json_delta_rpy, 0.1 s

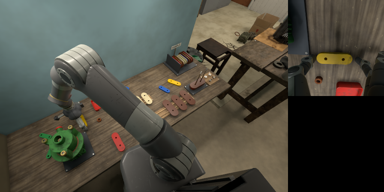R 529 365 22, 1 0 -100, 98 20 1, 123, tips 0 -74 176, 30 123 158, 0 72 178, -30 125 157. Base. Head -23 55. Camera 6 128 853, 53 -22 -82, -39 -92 0

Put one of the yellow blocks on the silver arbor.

{"arm": {"grip": 0.74, "middle": {"middle_x": 0.0, "middle_y": -1.0, "middle_z": 0.0}}}
